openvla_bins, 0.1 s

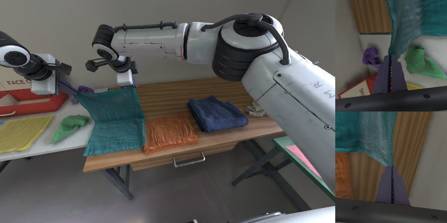R -162 -129 540, -5 18 98, -16 -97 17, 2. L -425 -89 500, -21 20 96, 16 97 -17, 3. Base. Head -12 42. Camera 1289, 0 -74 -67

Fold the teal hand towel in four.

127 128 129 128 128 128 0 128 129 129 128 128 128 11 128 128 128 128 128
